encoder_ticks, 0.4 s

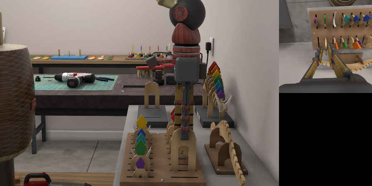R joints 30 47 24 65 0 44 -28, 650 -354 104, 0 0 -100, 3 100 0, 18. Torso joints 414. Camera 527 -1311 382, 2 98 -19, 100 -2 0
2387,2586,2317,2785,2050,2551,1728,18,414

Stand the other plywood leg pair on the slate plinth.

2387,2590,2318,2783,2050,2546,1729,18,414
